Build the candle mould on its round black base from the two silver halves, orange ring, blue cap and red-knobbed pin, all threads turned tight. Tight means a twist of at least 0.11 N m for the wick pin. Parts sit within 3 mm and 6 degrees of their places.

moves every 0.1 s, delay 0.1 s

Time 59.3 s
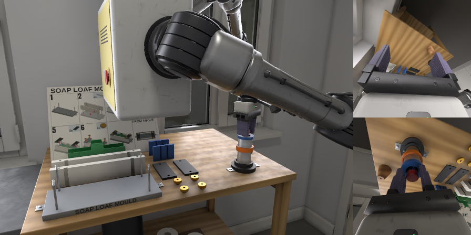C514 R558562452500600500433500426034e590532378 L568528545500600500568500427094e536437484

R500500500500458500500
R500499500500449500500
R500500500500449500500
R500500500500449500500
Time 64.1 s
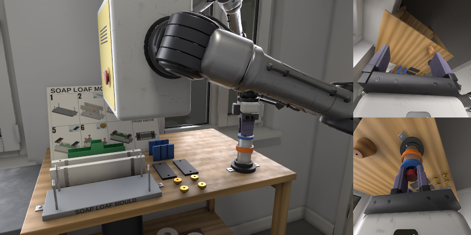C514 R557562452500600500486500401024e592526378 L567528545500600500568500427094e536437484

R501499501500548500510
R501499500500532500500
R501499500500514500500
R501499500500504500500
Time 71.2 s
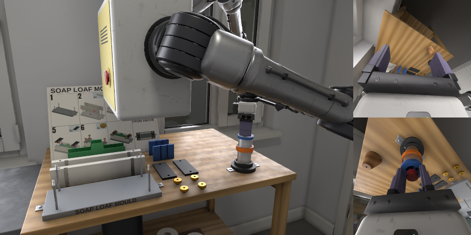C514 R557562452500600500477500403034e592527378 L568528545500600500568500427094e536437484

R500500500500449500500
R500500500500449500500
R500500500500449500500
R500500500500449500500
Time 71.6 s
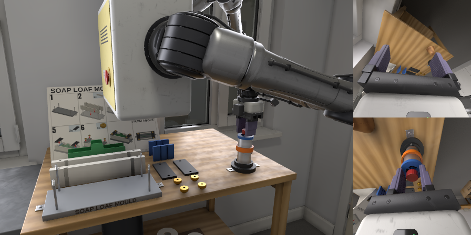C514 R558562452500600500551500414034e594521379 L568528545500600500568500427094e536437484

R500500500500449501500
R500500500500449501500
R500500500500449500500
R500500500500449500500
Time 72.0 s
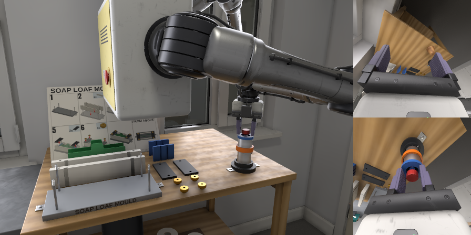C514 R558562452500600500596500473034e595516379 L568528545500600500568500427094e536437484

R500500500500450500500
R500499500500450500500e503486501
R500500500500449500500
R500500500500448500500
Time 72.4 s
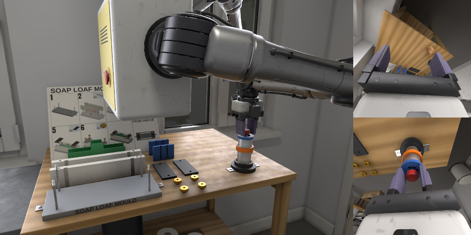C514 R557562452500600500589500546034e596511380 L568528545500600500568500427094e536437484

R500500500500449501500
R500499500500449501500
R500500500500449500500
R500500500500449500500
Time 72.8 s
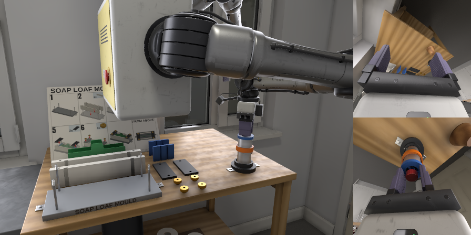C514 R558562452500600500523500597034e597506381 L568528545500600500568500427094e536437484

R500500500500449500500
R500500500500449500500
R500500500500452500480e501490502
R500500500500468500500
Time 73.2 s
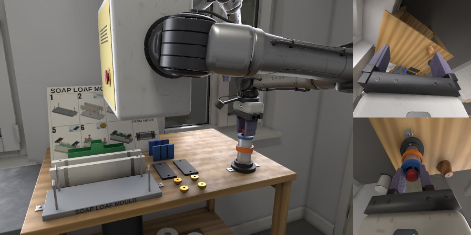C514 R558562452500600500458500591034e597504381 L568528545500600500568500427094e536437484

R500500500500489500500
R500499500500517500500
R500499501500540500500
R500499501500550500500
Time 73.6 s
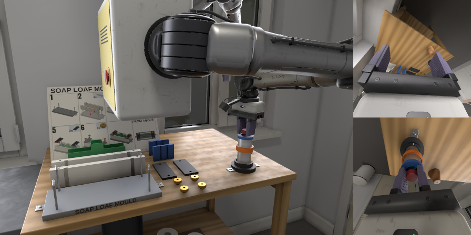C514 R558562452500600500442500582025e597502382 L568528545500600500568500427094e536437484

R500499501500551500500
R500499501500551500500
R500499501500551500500e499506500
R500499501500551500500
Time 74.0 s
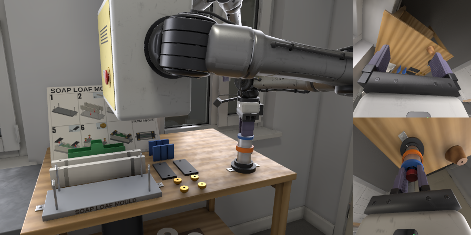C514 R558562452500600500513500599024e597506381 L568528545500600500568500427094e536437484

R500499501500551500500
R500499501500551500500
R500499501500552500500
R500499501500552500500
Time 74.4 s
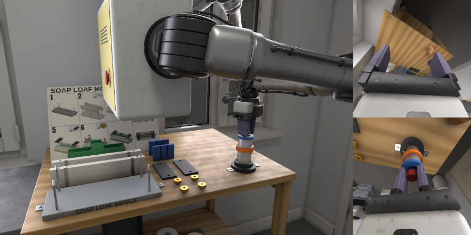C514 R558562452500600500578500563024e596510380 L568528545500600500568500427094e536437484

R500499501500551500500
R500499501500551500500
R500499501500551499500
R500499501500551499500
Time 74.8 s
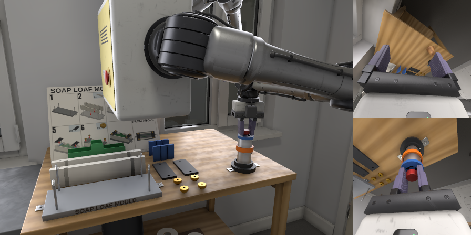C514 R558562451500600500600500491024e595515379 L568528545500600500568500427094e536437484

R500499501500551499500e498508499
R500499501500551500500
R500499501500551500500
R500499501500551499500
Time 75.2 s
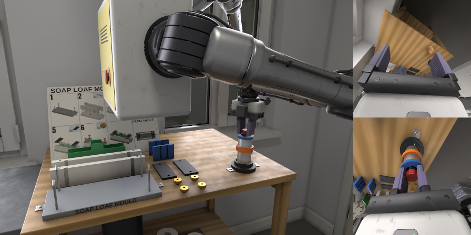C514 R557562452500600500566500425024e594519379 L568528545500600500568500427094e536437484

R500499501500551499500
R500499501500551500500
R501499501500551500500
R501499501500551500500
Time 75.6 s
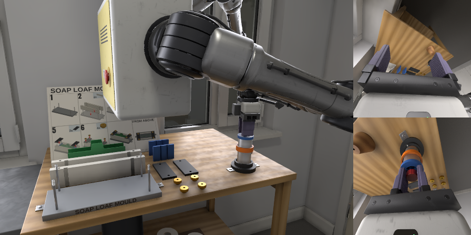C514 R557562452500600500486500401024e592527378 L568528545500600500568500427094e536437484

R500499501500548500510e497510499
R500499501500532500500
R500499501500514500500
R500499501500504500500
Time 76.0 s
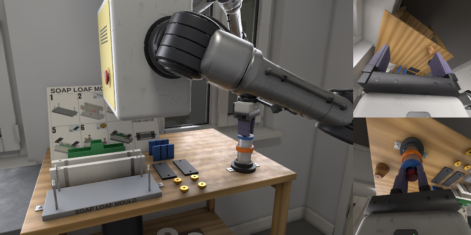C514 R557562452500600500434500425024e590530378 L568528545500600500568500427094e536437484

hold
R500500500500500500500
hold
hold
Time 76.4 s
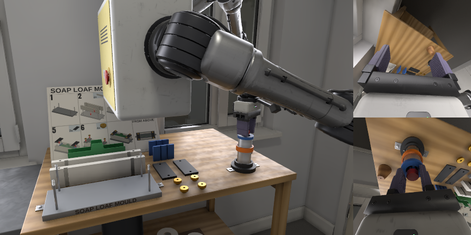C514 R558562452500600500433500426034e590530378 L568528545500600500568500427094e536437484

hold
R500500499500479500500
R500500499500458500500
R501500500500450500500
R501500501500449500500
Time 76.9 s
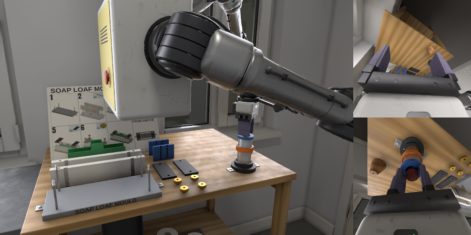C514 R557562452500600500467500406034e592526378 L568528545500600500568500427094e536437484

R500500500500449500500
R500500499500449500500
R500499500500449500500
R500500500500449500500
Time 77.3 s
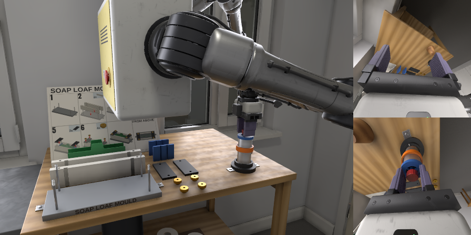C514 R558562452500600500533500405034e593522379 L568528545500600500568500427094e536437484

R500500500500449500500e504486501
R500500500500449500500
R500499500500449500500
R500500500500449501500
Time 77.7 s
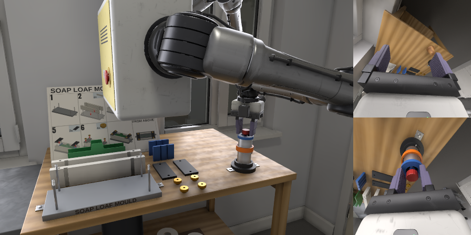C514 R558562452501600500593499463034e595516379 L568528545500600500568500427094e536437484

R500500500500449501500
R500500500500449500500
R500499500500449500500
R500500500500449500500e502488502
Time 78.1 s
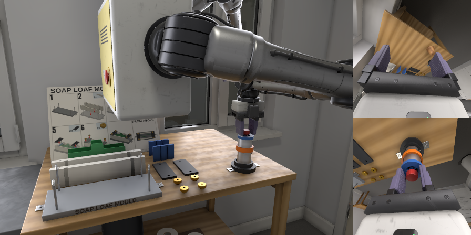C514 R558562452500600500593500538034e596511380 L568528545500600500568500427094e536437484

R500500500500449500500
R500500500500449500500
R500500500500449501500
R500500500500449501500
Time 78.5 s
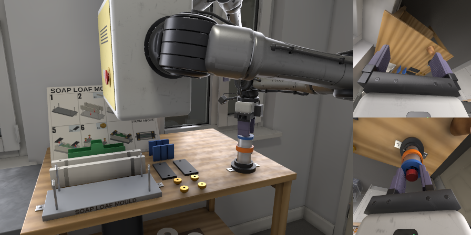C514 R558562452500600500541500591034e597507381 L568528545500600500568500427094e536437484

R500500500500449500500
R500499500500449500500
R500500500500449500500e501487503
R500500501500452500480
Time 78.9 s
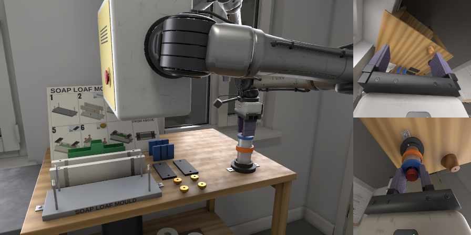C514 R558562452500600500466500594034e597503381 L568528545500600500568500427094e536437484

R500500500500468500500
R500500500500486500500
R500500500500497500500
R500500500500505500500
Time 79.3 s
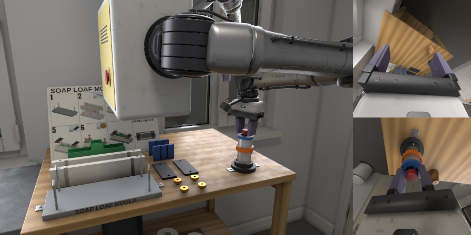C514 R558562452500600500433500574026e597501382 L568528545500600500568500427094e536437484

R500500500500523500500
R500500500500541500500
R500500501500550500500
R500500501500551500500
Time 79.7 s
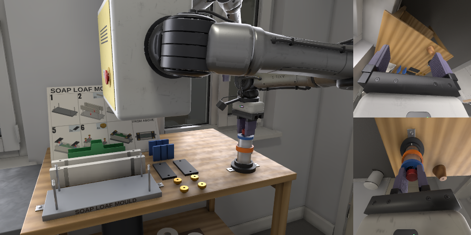C514 R558562452500600500468500595024e597504381 L568528545500600500568500427094e536437484

R500500501500551500500
R500500501500551500500
R500500501500551500500
R500500501500551500500
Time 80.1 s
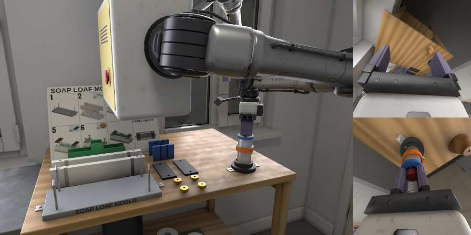C514 R558562452500600500543500590024e597508380 L568528545500600500568500427094e536437484

R500499501500552500500e499507499
R500499501500552500500
R500499501500551500500
R500499501500551500500
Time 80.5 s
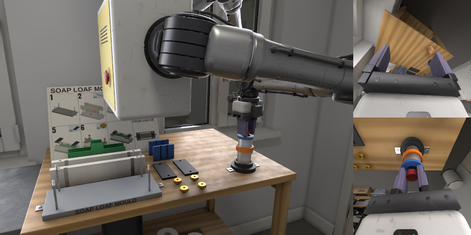C514 R558562451500600500590500544024e596511380 L568528545500600500568500427094e536437484

R500499501500552500500
R500499501500552499500
R500499501500551499500
R500499501500551499500
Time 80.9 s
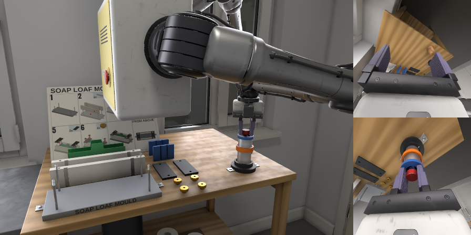C514 R557562451500600499592500460024e595517379 L568528545500600500568500427094e536437484

R500499501501551500500e497510499
R500499501501551500500
R501499501500552500500
R501499501500552500500
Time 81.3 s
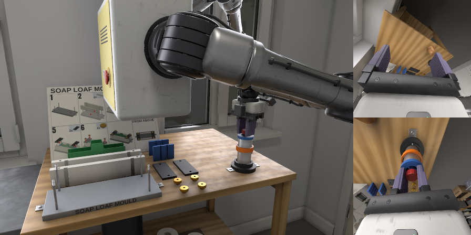C514 R557562452500600500539500408024e593522378 L568528545500600500568500427094e536437484

R501499501500552500500
R500500501500552500500
R499500501500552500500e496511501
R499500501500549500500
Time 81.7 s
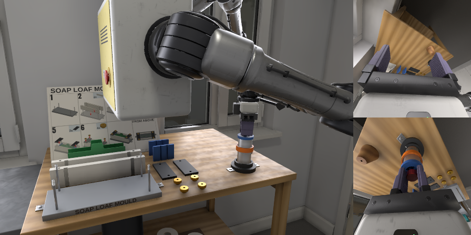C514 R558562452500600500474500404025e592527378 L568528545500600500568500427094e536437484

R500500501500531500500
hold
hold
hold
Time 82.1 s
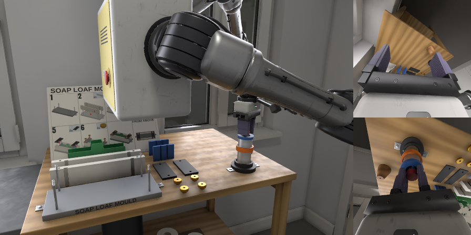C514 R557562452500600500433500425024e591530378 L568528545500600500568500427094e536437484

R501500500500501499510
hold
hold
hold
hold
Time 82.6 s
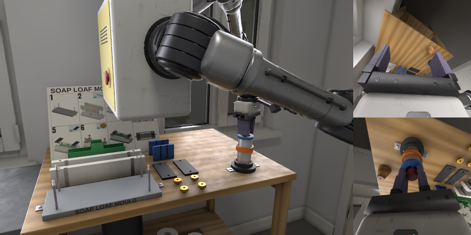C514 R557562452500600500433500426025e591530378 L568528545500600500568500427094e536437484

hold
hold
hold
R499482500500499500500e505486503
R498465498500497500526e511467505
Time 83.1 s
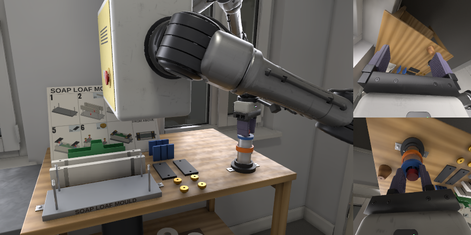C514 R558561452500600500433500426034e592527379 L568528545500600500568500427094e536437484

R493459489500493500500e515455498
R486464478500489501500e512457492
R482475473500489501500
R483485474500490500500e505480487
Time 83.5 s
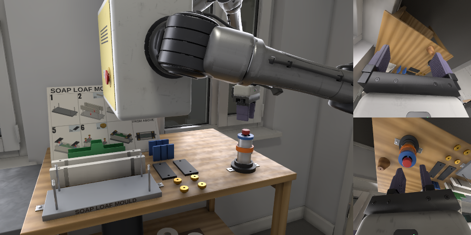C514 R554546447500600500440500420039e596513378 L568528545500600500568500427094e536437484

R486493479500490500500e504480489
R491496484499491500500e502487493
R495499491499494501500e501495495
R498500498500498501500
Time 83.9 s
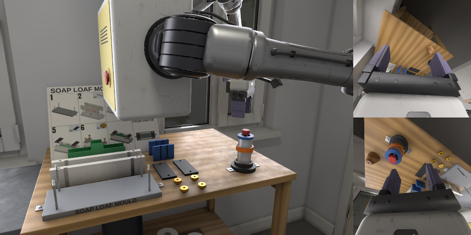C514 R548542437501600500454500411060e597506373 L568528545500600500568500427094e536437484

hold
hold
hold
hold
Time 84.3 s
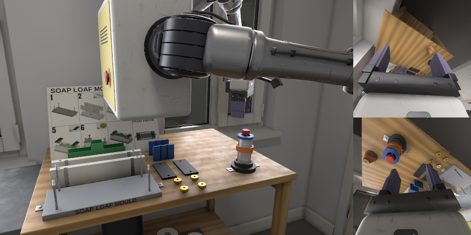C514 R548542437500600500454500411060e597506373 L568528545500600500568500427094e536437484

hold
hold
hold
hold
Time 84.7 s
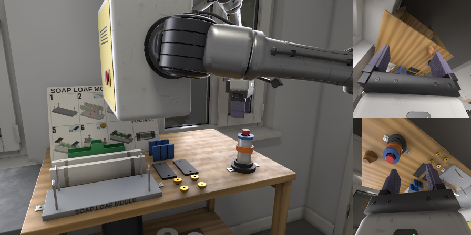C514 R548542437500600500454500411060e597506373 L568528545500600500568500427094e536437484

done
